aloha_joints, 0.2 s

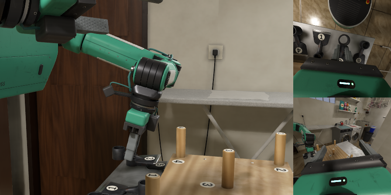R joints 26 46 11 103 -69 68 -57, 603 -364 380, 52 85 -7, 83 -49 28, 110. L joints 67 20 -82 102 -97 96 -91, 458 -1 63, -25 -2 -97, -14 99 1, 16. Torso joints 653. Camera 793 -788 341, -34 93 -16, 94 35 0
[1.163, 0.343, -1.423, 1.783, -1.693, 1.669, -1.580, 0.14, 0.457, 0.802, 0.184, 1.806, -1.209, 1.189, -0.993, 1.00, 0.653]

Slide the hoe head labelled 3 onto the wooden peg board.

[1.179, 0.355, -1.384, 1.803, -1.669, 1.674, -1.426, 0.00, 0.457, 0.802, 0.184, 1.806, -1.209, 1.189, -0.993, 1.00, 0.653]
